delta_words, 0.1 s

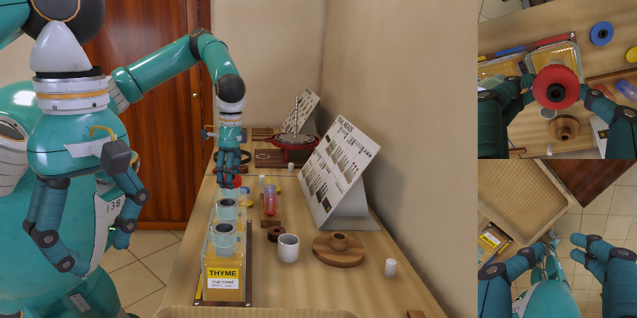R -148 207 303, 1 100 -1, -67 0 -74, 32, tips 0 -25 145, 12 24 146, -12 24 146. L -20 348 822, 0 100 0, 32 0 95, 49, tips 0 33 145, 12 -33 146, -12 -33 146. Base. Camera 544, 0 34 94, 100 0 0

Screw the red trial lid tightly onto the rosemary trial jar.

R right 0 open 1t500501500i500500500m500500500 L down 2 close 15t500473492i500525493m500523494
